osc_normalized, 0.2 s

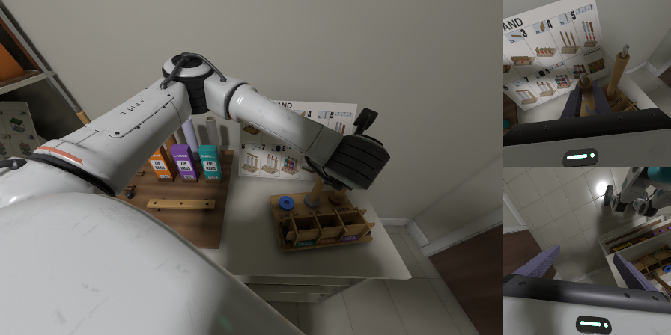R 338 -390 311, 0 0 -100, 0 100 0, 128. L 538 58 194, 72 14 -68, 19 -98 0, 24. Base. Head 34 45. Camera 135 45 526, 59 39 -71, 56 -83 0

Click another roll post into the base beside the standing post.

[0.000, 0.000, 0.000, 0.000, 0.000, 0.000, -1.00, -0.004, 0.006, 0.062, 0.000, 0.000, 0.000, 1.00, 0.000, 0.000, 0.000, 0.000, 0.000]
